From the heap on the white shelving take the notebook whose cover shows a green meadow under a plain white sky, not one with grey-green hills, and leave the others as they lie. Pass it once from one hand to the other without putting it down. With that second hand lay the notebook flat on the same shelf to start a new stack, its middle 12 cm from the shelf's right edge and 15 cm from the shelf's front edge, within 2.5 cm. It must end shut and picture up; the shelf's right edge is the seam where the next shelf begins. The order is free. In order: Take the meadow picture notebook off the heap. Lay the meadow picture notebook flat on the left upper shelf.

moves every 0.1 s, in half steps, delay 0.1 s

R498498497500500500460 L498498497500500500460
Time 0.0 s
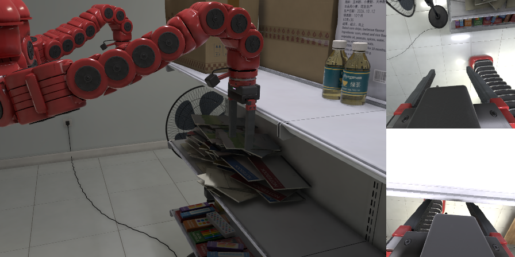C518 R535585470500600500532500405080e490523451 L431586660500600500532500405080e399524624

R498500497504502499460 L501498497499496498460
R497500499512504499460 L505500497497492495460
R494500499523508499500 L516506494491484490460
R494502499538512499460 L524510493484474484469
R496500498550518500500e488540404 L535514491475464478500
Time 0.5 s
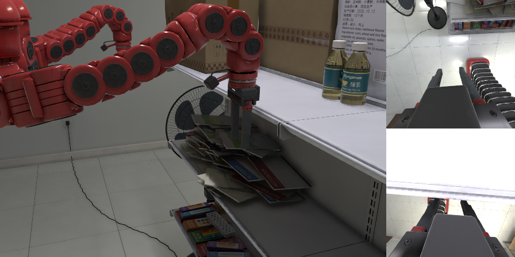C518 R535586470500600508529508405044e490526447 L433587660504600496538495408036e399524625

R497500499562520499500 L542516491472456473500
R497502502567522499500e468548384 L547520488470454470500
R496502505570520496500 L553518489472454469500
R497504507570520494500e452572404 L554522488469458465500e471534522
R498508511572516492500 L558528485470460462500e465560519
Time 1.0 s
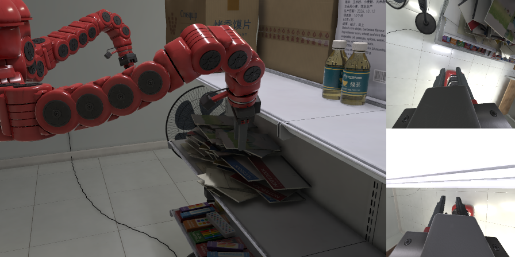C518 R535586471506586551516550415026e485536425 L444591659528594480562466429026e397527630

R504512517570514489500 L565532482472462459500
R507520524570512486500 L573534480474464455500
R509530535569514485500 L582538471474468450500
R507540543565514485500 L587538465475472445500
R507548553560516489500 L589540460475472442500e478666460
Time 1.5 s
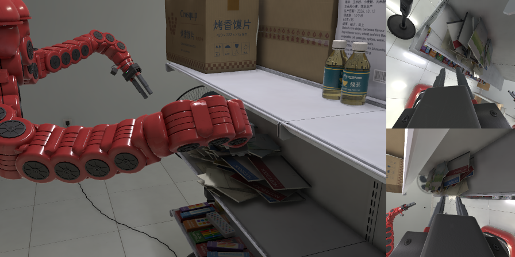C518 R536591476520548586515585449026e475566416 L460599654561574473561434457026e389545633

R503554561553518493500 L589540457476472444500e494670441
R501554567548522499500 L589538457475470445500
R500552568542528505500 L589538460474468447500
R497550567538534510500 L584536463473466449500
R493550565536536514500e430596643 L579536466474466450500
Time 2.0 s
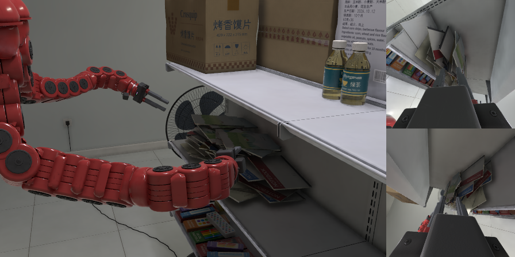C518 R537602490535513593512598482026e466596434 L480609646590539479536408484026e388580621

R491546562532536515500 L572534471478468452500
R492534549522530512500 L558524478484474462500
R494522533514522507500 L540516485491482472500
R496510515508514504500 L519504492497488485500
R499504506 L507500496
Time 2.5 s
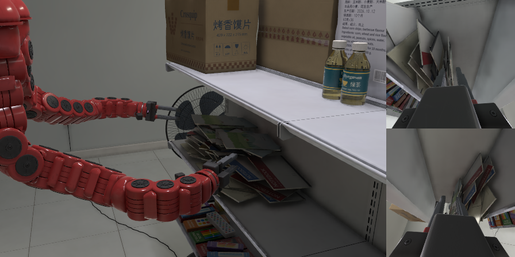C518 R536611501555500584501600499026e452610460 L493616641599509493510400502026e396602606

hold
hold
hold
R498496497 L499496498
hold
hold
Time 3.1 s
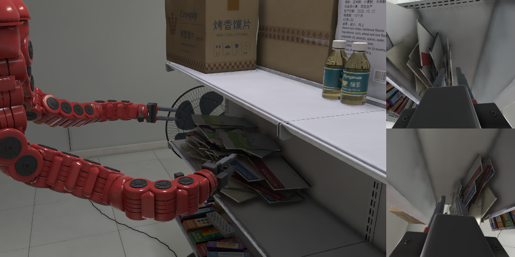C518 R536612502557500582500600500026e451611463 L494616641600508495508400502026e397604603

R497494495
R497494495
hold
hold
L509496496
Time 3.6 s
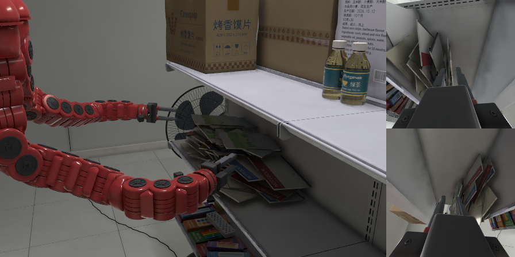C518 R536611502557500582500600500026e450610463 L494616641600508495508400502026e397604604

L524496496
L546498493
L559502491
L568502493500498500500
L563502494
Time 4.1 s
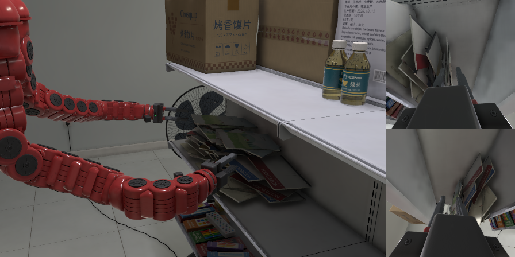C518 R536611502557500582500600500026e450610463 L502616640600507494507400502026e400601607

L552502494
L537498497
L519498497
hold
L501496497
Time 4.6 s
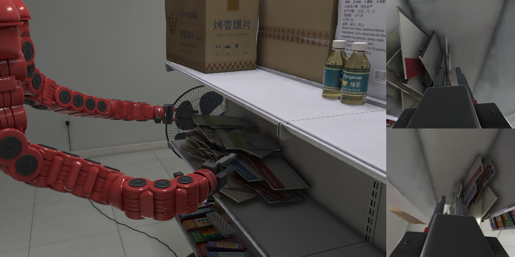C518 R536611502557500582500600500026e450610463 L511617639600507495507400502026e408599609

L498496497500500500474
hold
L498496497
hold
hold
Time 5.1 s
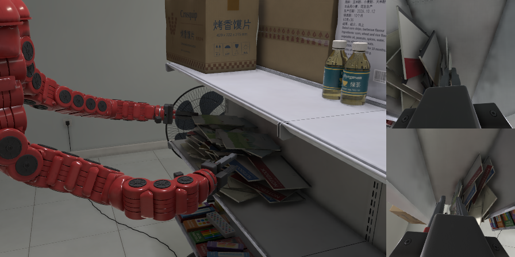C518 R536611502557500582500600500026e450610463 L512617639600507495507400502004e409599609

hold
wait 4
L497492495
L496492493
hold
hold
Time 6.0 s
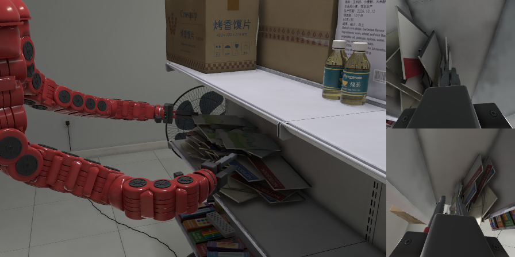C518 R536611502557500582500600500026e450610463 L512617639600508495508400502004e408598609

hold
hold
L495486496
L493476493
L494464480e488482489
L499458462501498497500
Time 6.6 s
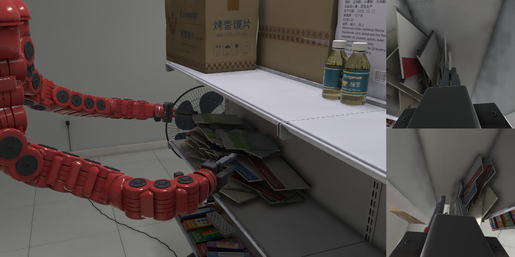C518 R536611502557500582500600500026e450610463 L511615639600508495508400502004e408598608

L507462432501496497500
L516470412501496497500
L516476424
L512484446501500497500
L509482467502502496500
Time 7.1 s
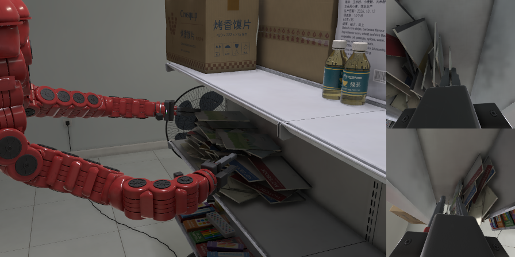C518 R536611501557500582500600500026e450610463 L514609625600507498507400502004e405594598

R498498501 L516462467505504489500e527518458
L512472471504502492500e544536429
L498506479498496501500e554548408
L493526483e543542418
R498498497 L495522482
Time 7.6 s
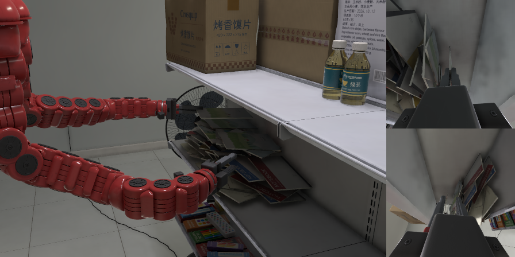C518 R536611502557500582500600500026e450610463 L516606620600505498505400501004e410597588

L503506476498496501500
L503500476
L505498475499498498500
L511494459501496497500
L518496427501496497500
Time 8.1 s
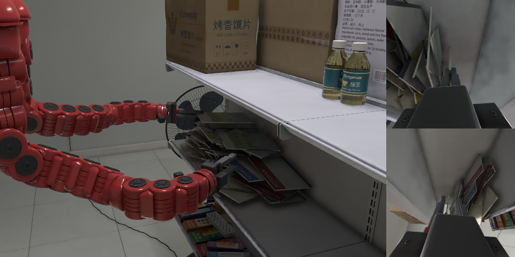C518 R536611502557500582500600500026e450610463 L516608615600505500505400502004e417600576

L527498397501494497500e546518375
L533500381501492497500e538524366
R498496497 L534498376502492496500e523526366
L533496374502492496500e511532377
R497496499 L533498374502492496500e501534386
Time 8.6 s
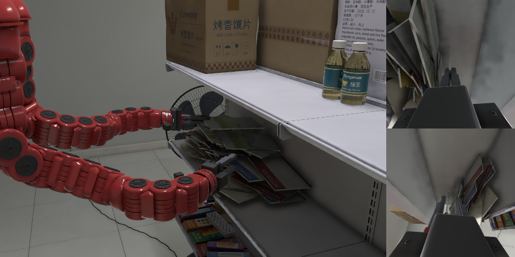C518 R536611501557500582500600500026e450610463 L523609590600505506504400501004e425605546

L535498373501492494500e494536398
L533500374501492494500e491530405
L533502374501494494500e489516409
L532502375499494496500e492510416
L532502375499492496500e493512425
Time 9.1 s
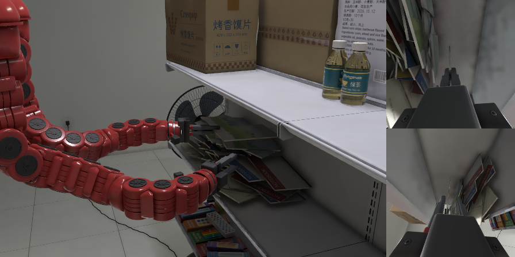C518 R536611501557500582500600500026e450610463 L530609566599502511502400501004e424610528

L531504378501492497500e496512433
L530504383501494497500
L526504398501496497500
L518500423501496497500
L510500450
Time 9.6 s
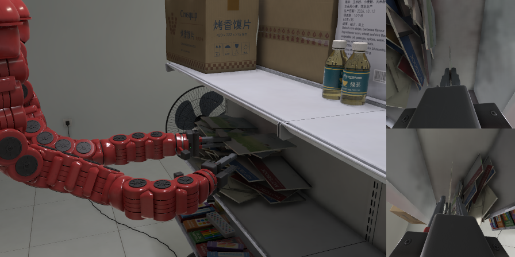C518 R536611501557500582500600500026e450610463 L538611541599500517500400500004e423611514

L502498477
hold
hold
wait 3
L498496504
hold
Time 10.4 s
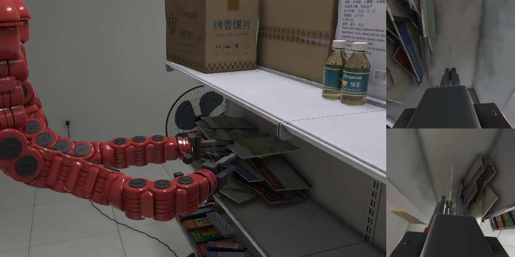C518 R536611501557500582500600500026e450610463 L539611536599500517500400500004e423611511

hold
hold
R504498509
R511498519
R522496536e513506501
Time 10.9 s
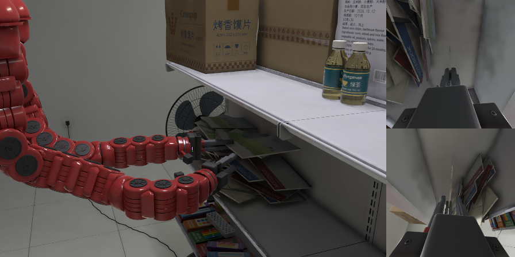C518 R536611502557500582500600500026e450610463 L539611537599500517500400500004e423611511

R530496548
R534496557
R533494553
R524496542500502500500
R516496530
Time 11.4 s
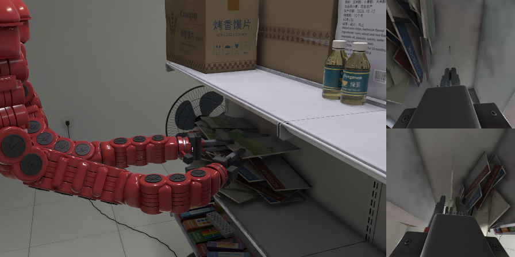C518 R544611512556500583500600501026e455610463 L539611537599500517500400500004e423611511

hold
R499498510
hold
R497498502500500500474
hold
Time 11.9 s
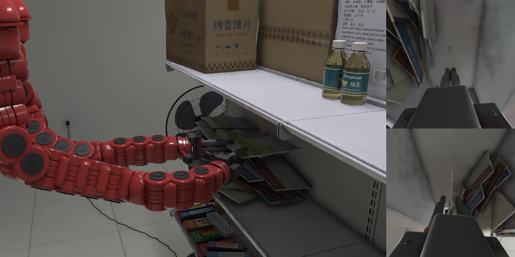C518 R546611515557500582500600500026e457610464 L539611537599500517500400500004e423611511

hold
R497496499
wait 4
L497496502499500498526
hold
hold
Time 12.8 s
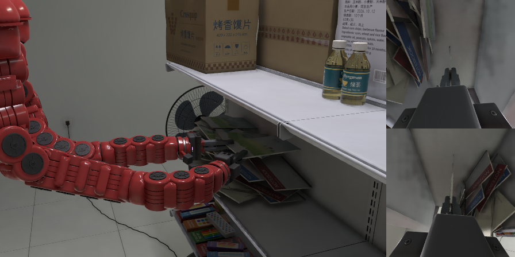C518 R545611515557500582500600500004e456609464 L539611537599500517500400500004e423611511

hold
L497498499500500500500
hold
R501496494500502500500 L492498498
R505498482 L481498496
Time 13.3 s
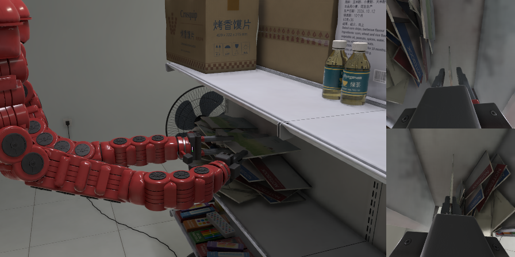C518 R546611515557500582500600500004e457609464 L539611537599500517500400500030e423612511

R514502459499504503500 L459498494
R524508431499504506500 L436496488
R533518410497506509500 L418496483
R539532394496508512500 L410498484
R540544391496512515500 L419496484
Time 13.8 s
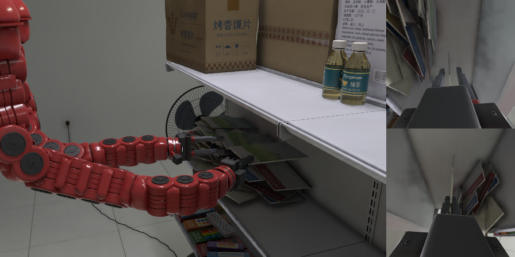C518 R550613505559503581496600499004e460610456 L529611535599500517500400500030e415611505

R541556393495514518500 L439498488
R541562396495514518500 L462496494
R536568406495512518500
R531574417494510516500
R521580438496508512500 L497496499
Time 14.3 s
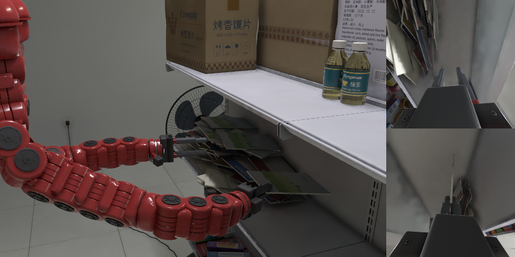C518 R559626482565513575484599497004e466609435 L517611533599500517500400500030e404611499

R513580458
R505570479498504504500
R502550492
R499530498
R497514499
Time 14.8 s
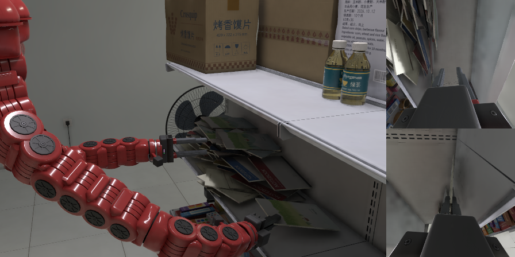C518 R563643473567518572478597496004e471609425 L517611533599500517500400500030e404612499

hold
hold
hold
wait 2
R495494503
R493494504
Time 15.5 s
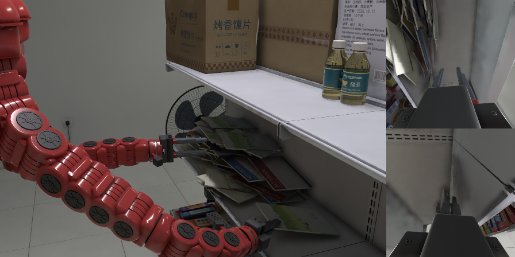C518 R563645472567519572478597496004e473609425 L517611533599500517500400500030e404612499

R494494506
hold
hold
R496494501
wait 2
R494498502
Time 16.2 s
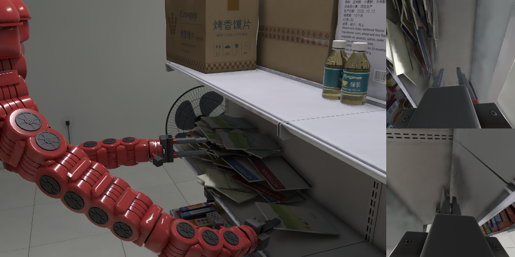C518 R563645473567519572478597496004e472609425 L517611533599500517500400500030e404612499

R494504502
R497504502
Re502508511
R497498499
R495498503499500498528
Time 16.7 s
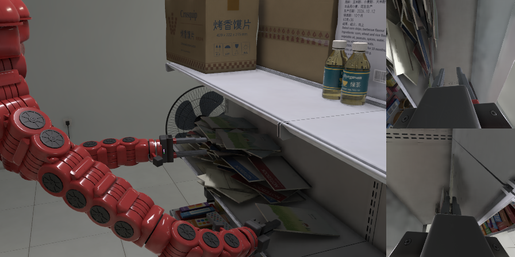C518 R563646473566518573477597496004e473609426 L517611533599500517500400500030e404612499

R495500503494500502500
R494502506487498506500
R495506503478498510500
R497508502467498512500
R495514503464498515500
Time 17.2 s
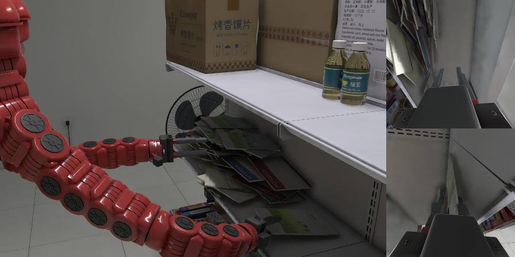C518 R562648474564531571473595483032e471612430 L517611533599500517500400500030e404612499

R496512501462498516500
R484512498470498513500
R472504495477498508500
R451496487486498505500
R441480477
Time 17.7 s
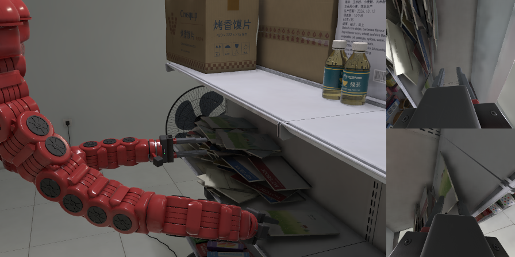C518 R558650472559551562465586463032e468612435 L517611533599500517500400500030e404612499

R433460465
R439444456e452508465
R449446460
R465456470
R480474485
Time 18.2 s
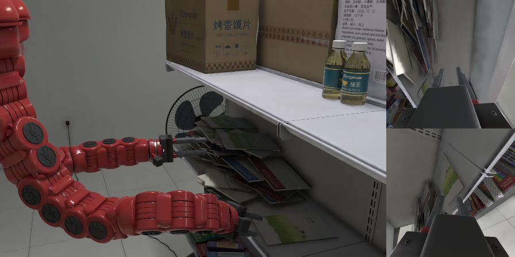C518 R546641464559552561464585462032e457615430 L516611533599499517499400500030e404612499

hold
R497494499
hold
R497496502500500500500
hold
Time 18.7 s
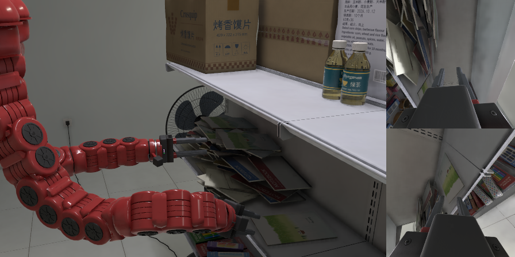C518 R546639463559552562465586462032e457614429 L517611533599500517500400500030e404612499

hold
hold
hold
hold
hold
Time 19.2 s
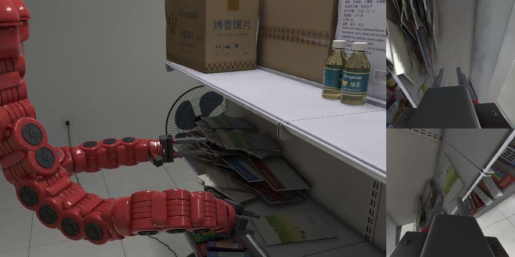C518 R545639463559552562465586462032e457614429 L517611533599500517500400500030e404612499

hold
hold
hold
hold
hold
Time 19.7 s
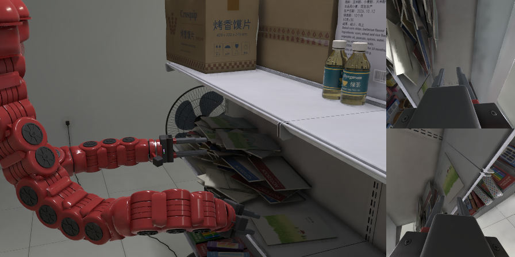C518 R545639463559552562465586462032e457614429 L517611533599500517500400500030e404612499

done
